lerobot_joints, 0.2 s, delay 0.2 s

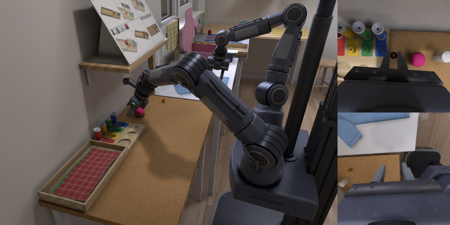R joints -31 -6 -38 115 -25 65 87, 343 -324 892, 9 1 -100, -99 -9 -9, 46. L joints -16 52 10 73 -57 44 -125, 663 33 819, 52 1 -85, 3 -100 0, 19. Torso joints 362. Base. Camera 104 907 1405, 33 -80 -50, -93 -37 -1
{"right_j1.pos": -31.5, "right_j2.pos": -6.2, "right_j3.pos": -38.3, "right_j4.pos": 114.5, "right_j5.pos": -25.3, "right_j6.pos": 64.5, "right_j7.pos": 86.9, "right_grip.pos": 41, "left_j1.pos": -16.0, "left_j2.pos": 52.0, "left_j3.pos": 10.2, "left_j4.pos": 73.1, "left_j5.pos": -56.8, "left_j6.pos": 44.3, "left_j7.pos": -124.9, "left_grip.pos": 17, "t1.pos": 362.4, "forward.pos": 0.0, "left.pos": 0.0, "turn_left.pos": 0.0}

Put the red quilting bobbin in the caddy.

{"right_j1.pos": -31.5, "right_j2.pos": -6.2, "right_j3.pos": -38.3, "right_j4.pos": 114.5, "right_j5.pos": -25.3, "right_j6.pos": 64.5, "right_j7.pos": 87.0, "right_grip.pos": 41, "left_j1.pos": -12.1, "left_j2.pos": 46.8, "left_j3.pos": 9.2, "left_j4.pos": 79.9, "left_j5.pos": -57.2, "left_j6.pos": 41.3, "left_j7.pos": -124.9, "left_grip.pos": 15, "t1.pos": 362.4, "forward.pos": 0.0, "left.pos": -0.1, "turn_left.pos": 0.0}
